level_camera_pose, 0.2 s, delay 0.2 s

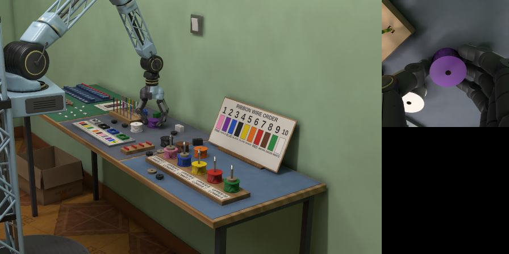R -171 792 2540, 1 100 1, 99 -1 -11, 47, tips 0 -32 175, 30 28 176, 0 38 178, -30 29 176. Base. Camera 821, 0 31 95, 100 -1 0
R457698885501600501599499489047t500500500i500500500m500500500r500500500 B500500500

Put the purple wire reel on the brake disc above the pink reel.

R459691878501600501599499490032t500511497i500495500m500483497r500495500
